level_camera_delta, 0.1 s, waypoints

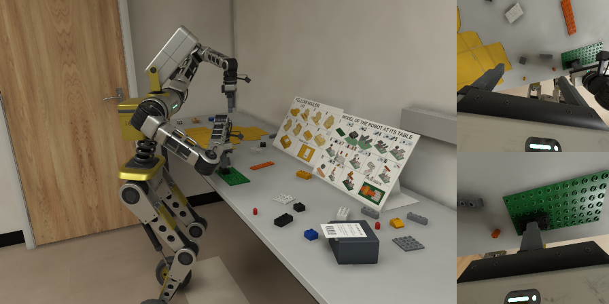R -45 602 1618, 0 100 1, 39 0 -92, 0. L 1 377 1828, 0 100 0, -12 0 -99, 110. Base. Camera 644, -1 32 95, 100 4 0

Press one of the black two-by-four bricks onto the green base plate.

R500499500499500501500 L502500500500500500500 B500500499
